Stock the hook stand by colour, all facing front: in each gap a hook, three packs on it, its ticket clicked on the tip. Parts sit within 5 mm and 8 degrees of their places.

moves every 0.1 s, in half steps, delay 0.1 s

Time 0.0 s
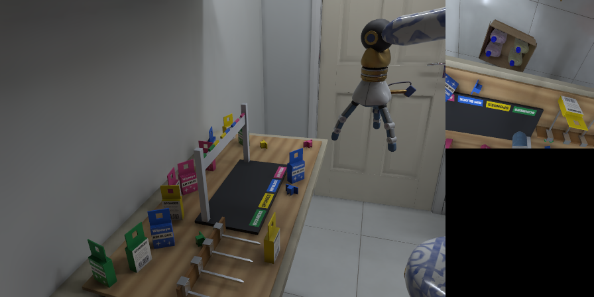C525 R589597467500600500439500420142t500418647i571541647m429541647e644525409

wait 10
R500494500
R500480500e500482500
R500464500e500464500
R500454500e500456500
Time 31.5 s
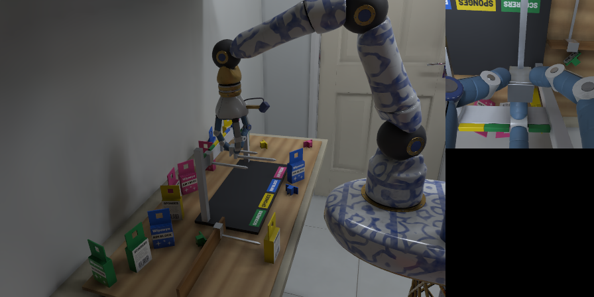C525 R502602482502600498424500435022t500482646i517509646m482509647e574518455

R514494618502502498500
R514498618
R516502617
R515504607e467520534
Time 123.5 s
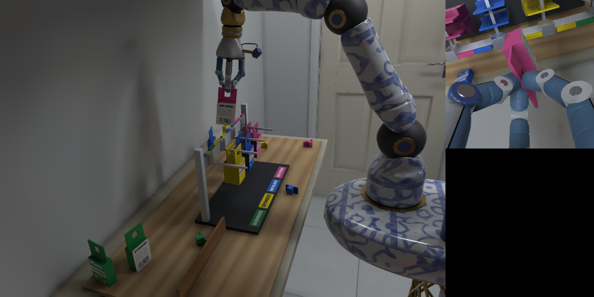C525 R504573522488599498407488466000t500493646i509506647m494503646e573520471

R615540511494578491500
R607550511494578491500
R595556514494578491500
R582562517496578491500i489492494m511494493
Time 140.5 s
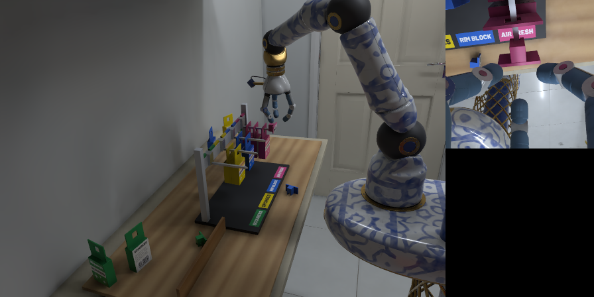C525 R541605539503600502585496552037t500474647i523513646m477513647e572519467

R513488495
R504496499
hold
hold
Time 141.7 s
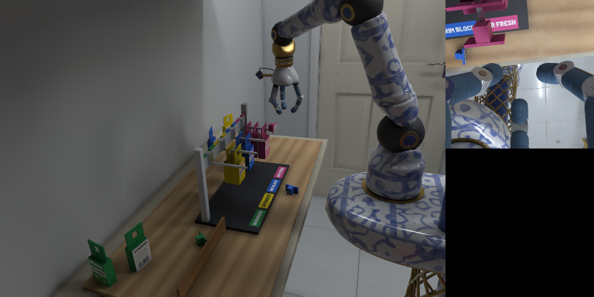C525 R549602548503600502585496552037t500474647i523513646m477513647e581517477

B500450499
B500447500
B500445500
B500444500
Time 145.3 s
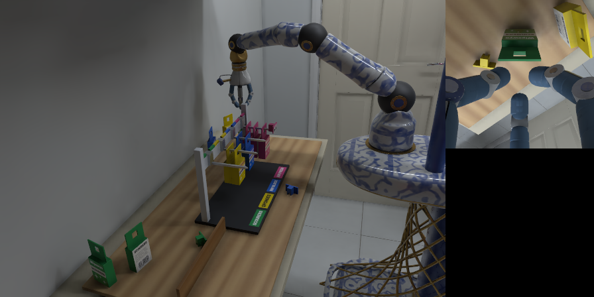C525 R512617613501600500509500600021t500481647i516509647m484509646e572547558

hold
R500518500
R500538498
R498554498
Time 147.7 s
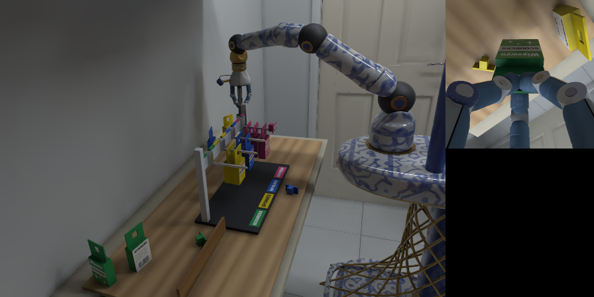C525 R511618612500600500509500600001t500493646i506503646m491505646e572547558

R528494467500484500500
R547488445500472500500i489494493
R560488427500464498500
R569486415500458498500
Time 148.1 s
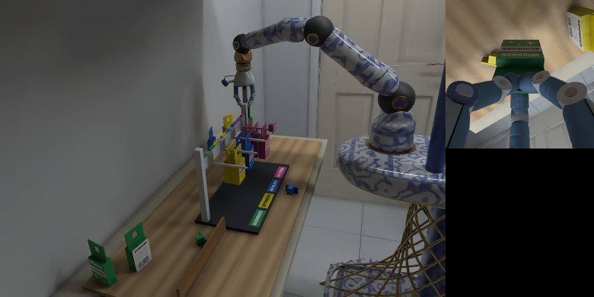C525 R517617606499600500497500600001t500493646i506503646m491505646e577539552

R574484408500454498500
R577484403500452498500
R575484404500450498500
R573486402499450496500
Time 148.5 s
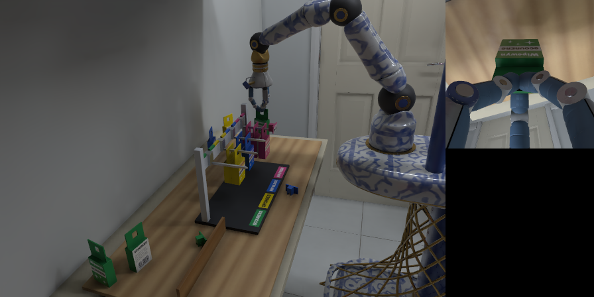C525 R532614586499600501464499593001t500493646i506503646m491505646e594523541

R568486399499450496500
R561488396499448496500
R554490392497448497500
R538492385498446498500
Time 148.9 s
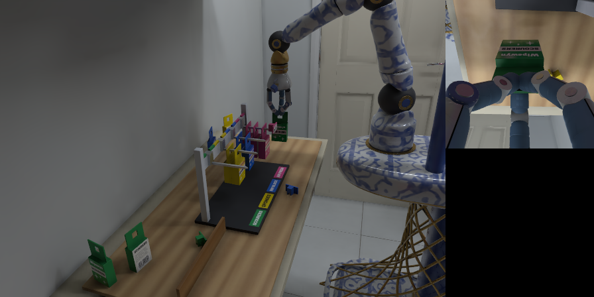C525 R547612564500600501432499573001t500493646i506503646m491505646e615514536

R521494383500444498500
R500496381500444498500
R480500380498446498500
R462502383498448498500
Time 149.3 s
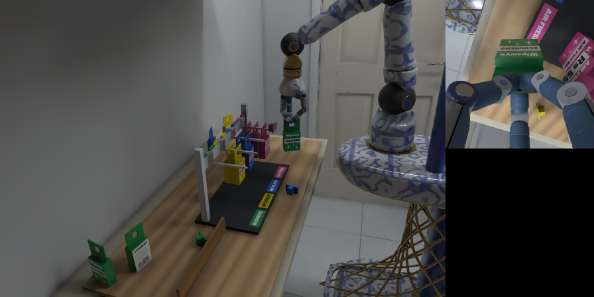C525 R552611539500600501408500539001t500493646i506503646m491505646e625513535

R453504388498448498500
R447506389498450500500
R443506390498452500500
R437504391498452500500
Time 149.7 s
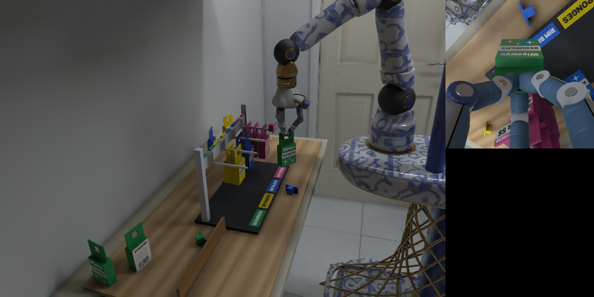C525 R543612515501600501400501502001t500493646i506503646m491505646e615515528

R434506394498454502500e435532449
R434506396498454502500e437538446
R434506398498454500500
R438506405498458500500
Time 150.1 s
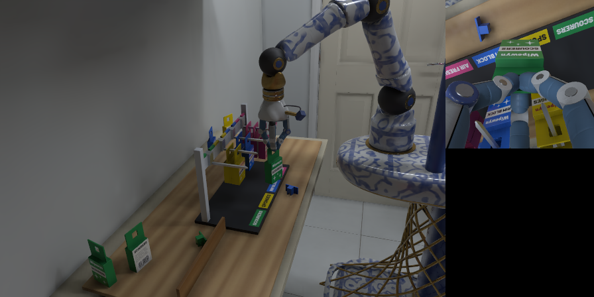C525 R529613492500600502406501467001t500493646i506503646m491505646e600522517

R445506416498464502500
R460504437498472502500
R471502461498482502500
R484500481498490502500
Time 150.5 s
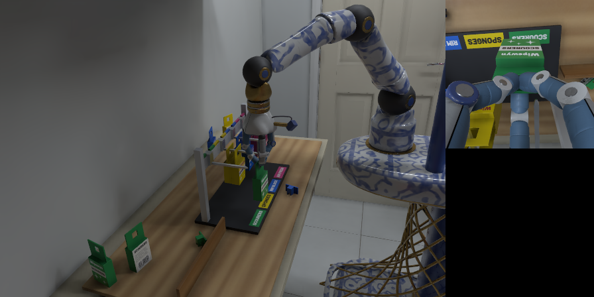C525 R518614474500600502418501442001t500493646i506503646m491505646e588532508

hold
R500500500498500500500
hold
R497500503
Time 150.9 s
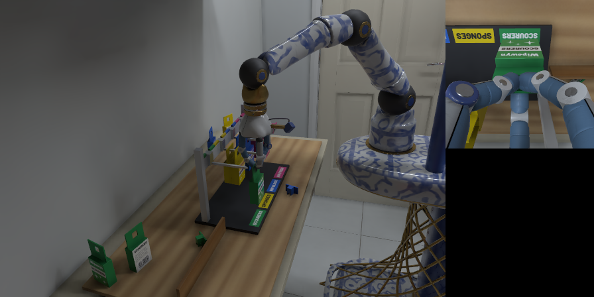C525 R516614472499600501421500439001t500493646i506503646m491505646e587534507

R484498510
R469498515502502502500
R455500520
R447500520
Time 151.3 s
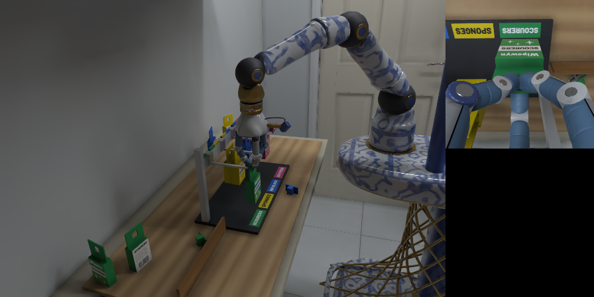C525 R512614474499600501420500439001t500493646i506503646m491505646e584536507

R446498522
R447498522
R457502518
R466504514t500506497i492496495m508495495
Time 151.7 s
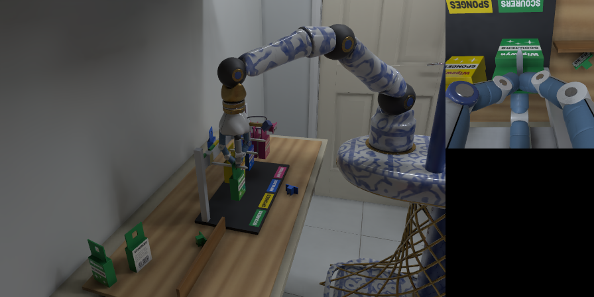C525 R501614478499600502420501440001t500493646i506503646m491505646e576544508

R481502508t500502499i497499499m503498499
Rt500499500i501500500m499500500
Rt500499500i501501500m499501500
Rt500498500i501501500m498501500
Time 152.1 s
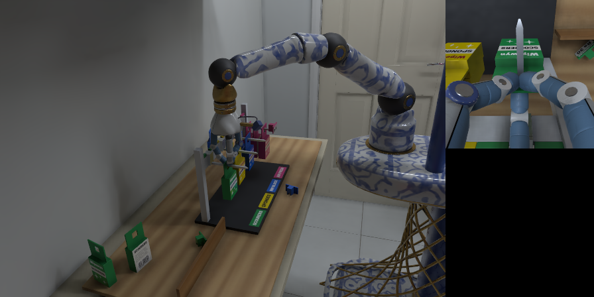C525 R496614480499600502420500440002t500492646i507503647m490506647e572548508

Rt500498500i502502500m498501500
Rt500496500i504503500m496502500
Rm496503500
R500500500i502501500m496503500
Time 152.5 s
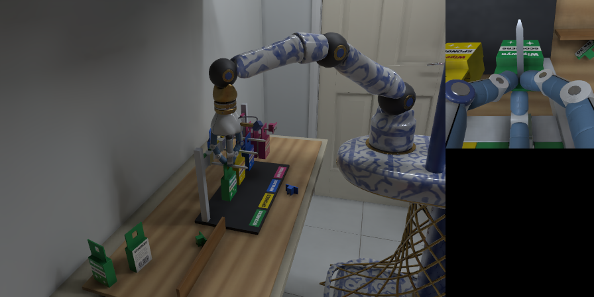C525 R496614480499600502420500440007t500489646i509505647m488507646e573548508

hold
hold
hold
R500478500m500500501
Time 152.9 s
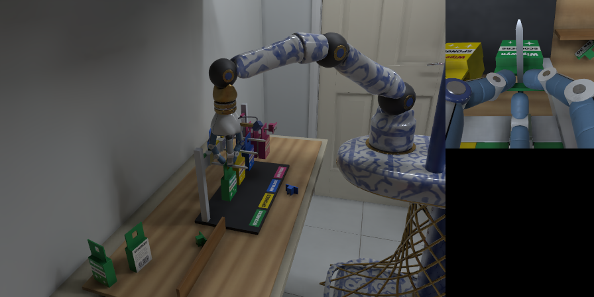C525 R496614480499600502420500440013t500487646i511506647m485509646e573548508

R500456502t500497500i504502500m498501501
R499444513498498500500t500495500i505503500
R494442530498498502500m499500500
R489454560501496504500t500497500i503502500
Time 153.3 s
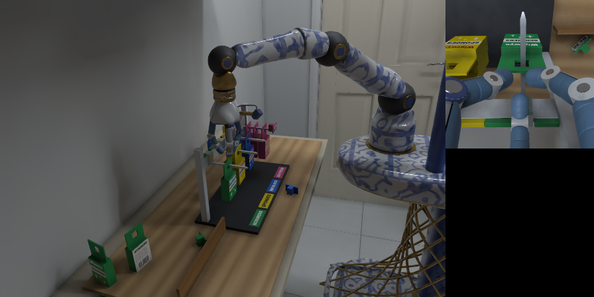C525 R496605482498600501421499439019t500483646i515508646m483510647e573547509

R484470587501496504500
R481482609501494504500
R480490621503492503500
R479498626503494503500
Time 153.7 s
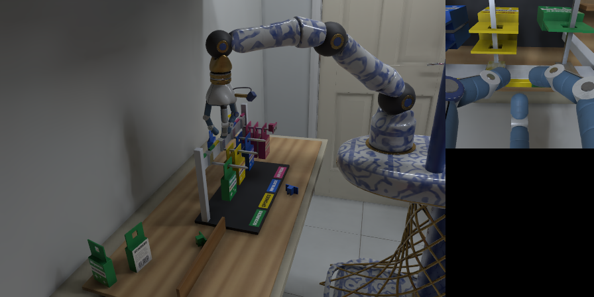C525 R492599502495600502423497436022t500481646i517509646m483510647e574542518

R481504627503494503500
R481512627503492503500
R482518625503492503500
R484526622503494503500
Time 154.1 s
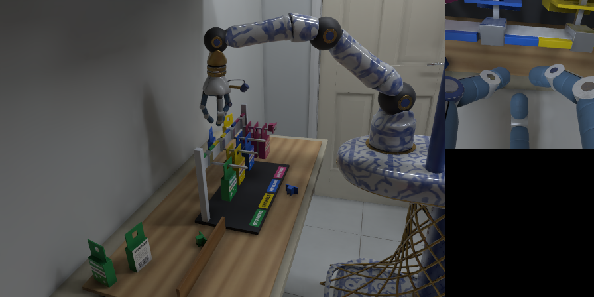C525 R488601529493600503427497432022t500481646i517509646m483510647e574540530

R486530624503494503500
R488532623503492505500
R488532621503492505500
R488532621503492503500
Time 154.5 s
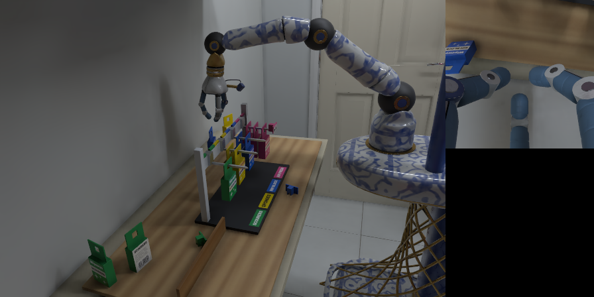C525 R485607556490599504431496428022t500481646i517509646m483510647e572542541

R486534622503494503500
R488534613503494503500
R489530601503494503500
R492522575503496503500
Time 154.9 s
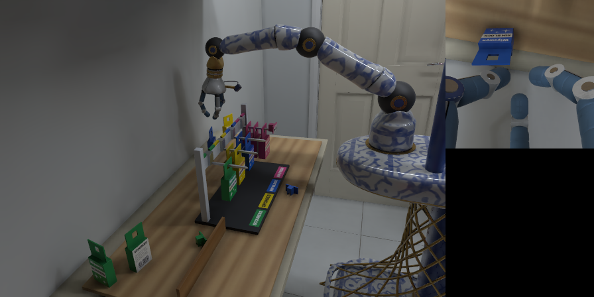C525 R483615582488599505435495424022t500481646i517509646m483510647e569549554

R495514550501498504500
R499506523500498502500
hold
hold
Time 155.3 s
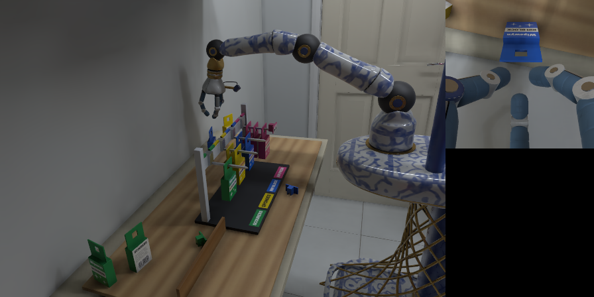C525 R482617591486599505437495423022t500481646i517509646m483510647e567555560

hold
R498516500
R494536501
R492554500
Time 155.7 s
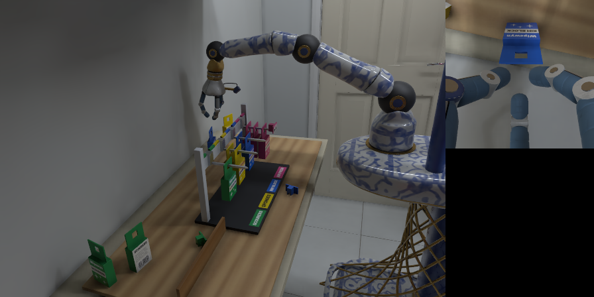C525 R481620591486599505437495423022t500481646i517509646m483510647e567556560

R492562500502500498500t500502500i498499500m503499500
R494554501t500505500i496498500m505497500
R494538501i496498500
R498518500t500505500i496498500m505497500
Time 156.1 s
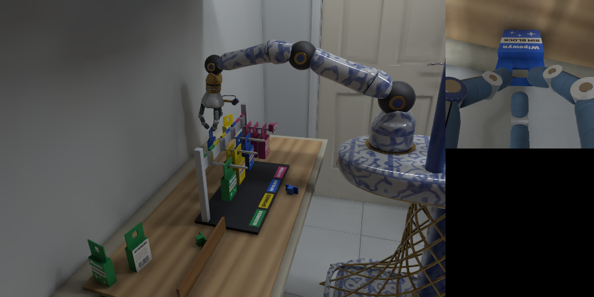C525 R480632591487599505437496423016t500484646i515508647m486508647e564561561

R498506500t500505500i496498500m505497500
Rt500505500i496498500m505497500
Rt500505500i495498500m505497499
Rt500499500i495498500m501500499
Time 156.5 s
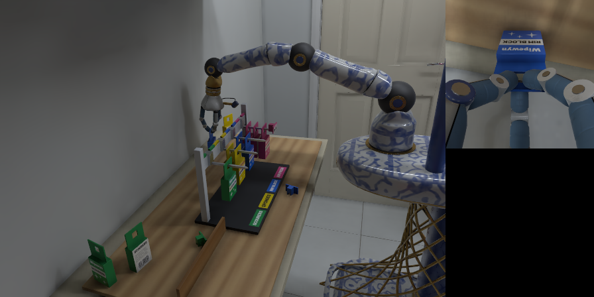C525 R479633591487599505437496423006t500490647i510506647m490506648e563562561

R502496500i495497500
R504482499i494497500e502488491
R506466499t500505498i495498497m507496497
R507448496500500502500t500509497i492496494m512494495
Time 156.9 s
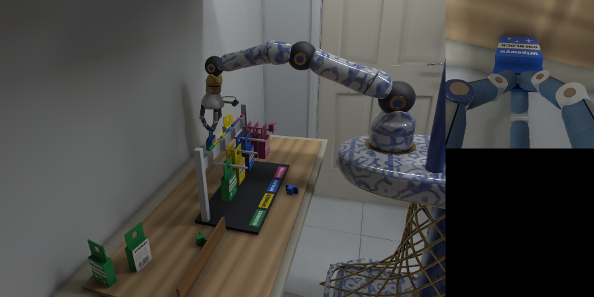C525 R480631591487599506437496423005t500488647i506503648m489506647e564561560

R507438496t500511495i490495492m515492492
R508444498t500509496
R506462499m513492492
R502480500
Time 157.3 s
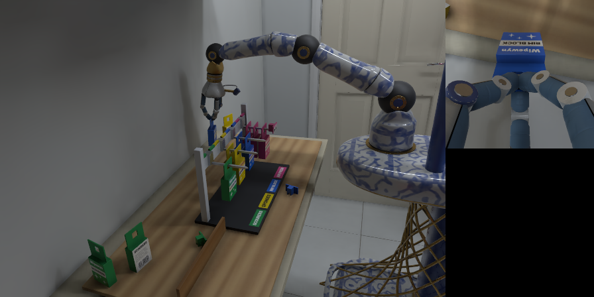C525 R481619591486599506437496423001t500492646i506503646m491505647e566556559

hold
hold
hold
R520498500
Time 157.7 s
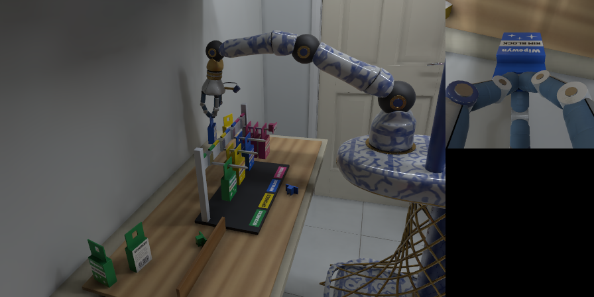C525 R482618591486599506437496423001t500492646i506503646m491505647e566555559

R545496498
R573492496
R595490493
R612490488502500498500
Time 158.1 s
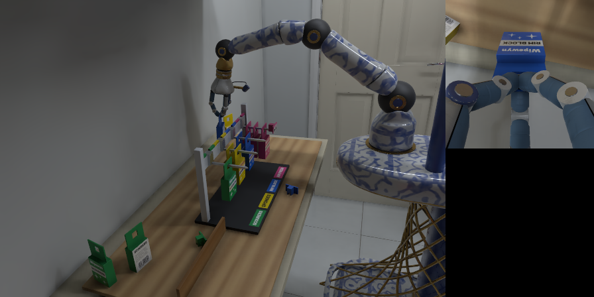C525 R493617590486599506437495423001t500492646i506503646m491505647e574544557

R620490478
R617490464501502496500
R612490451501504494500
R607490437501506494500
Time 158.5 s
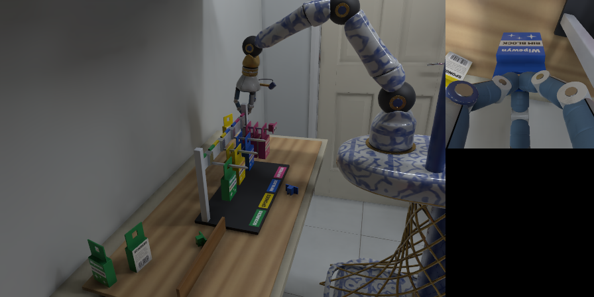C525 R518615584486599507436497423001t500492646i506503646m491505647e593525551

R601488429501506494500
R595486420501506496500
R587486413501508496500
R575486406499508494500
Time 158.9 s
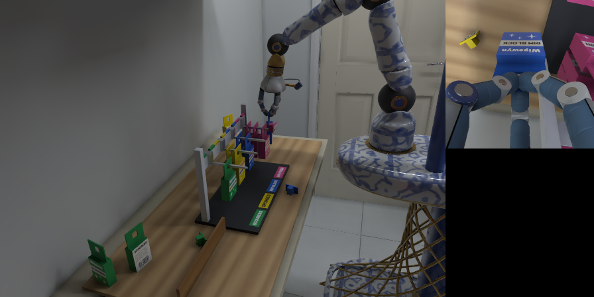C525 R539613568488599509432499426001t500492646i506503646m491505647e613515542

R562484398497508495500
R535484390497510497500
R507488382498510498500
R474498383498510498500
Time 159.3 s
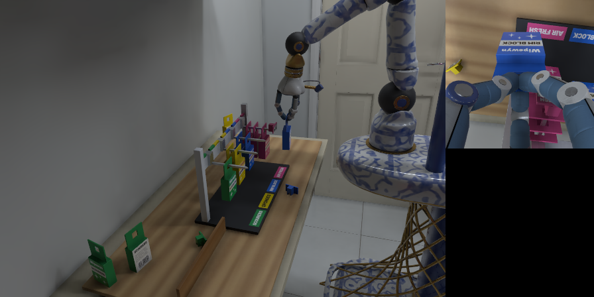C525 R550610545490599509427499431001t500492646i506503646m491505647e628512536

R449506390496510499500
R436514406496510501500
R437518420497510503500
R450516441
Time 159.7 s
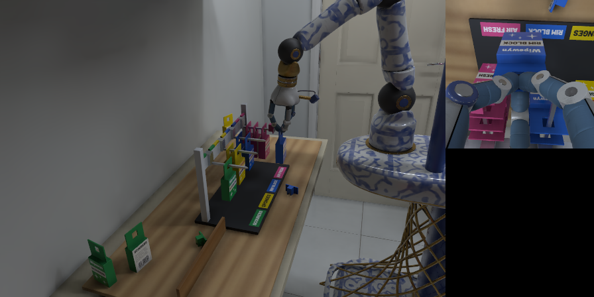C525 R540612524491599509423498437001t500492646i506503646m491505647e619513534

R465510463498504500500
R482504482
hold
R500500498498500502500
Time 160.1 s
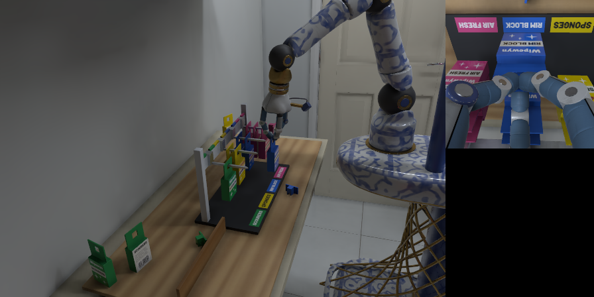C525 R533614517491599508421498439001t500492646i506503646m491505647e610516532

R500500500
hold
R497500503
R483500506
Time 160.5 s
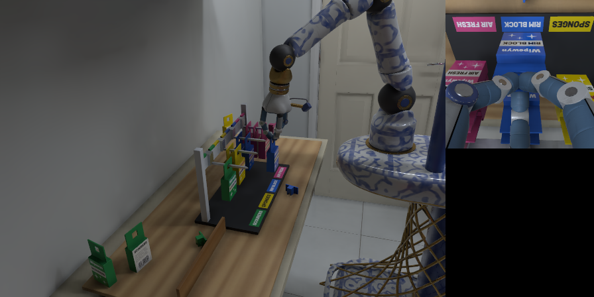C525 R533614517490599508421497439001t500492646i506503646m491505647e610516532

R468500511
R454500516
R449500519
R456502516500500500500
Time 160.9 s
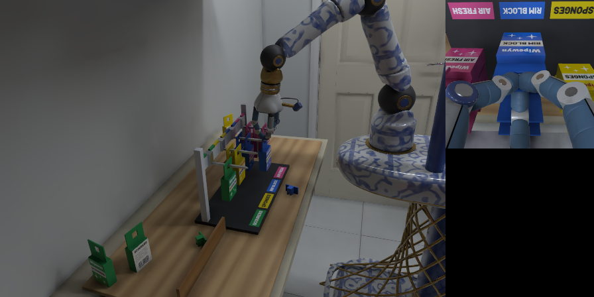C525 R526614519490599508421497439001t500492646i506503646m491505647e605518532

R468504513t500506497i493497496m510494495
R483504508t500502499i497499498m503498498
Rt500499500i501500500m499500500
Rt500499500i501501500m499500500
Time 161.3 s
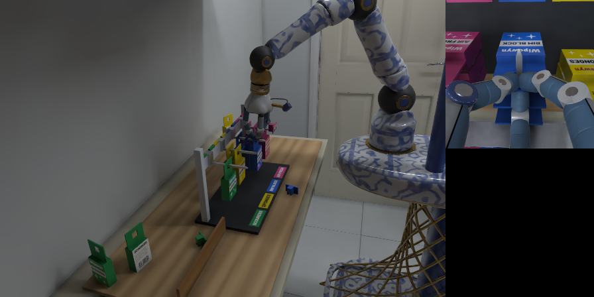C525 R520614522491599508421497439002t500492646i507503646m491506648e599520533

Rt500498500i502501500m499501500
Rt500498500i502501500m499501500
Rt500495500i505503500m497502499
Ri504503500m497502499
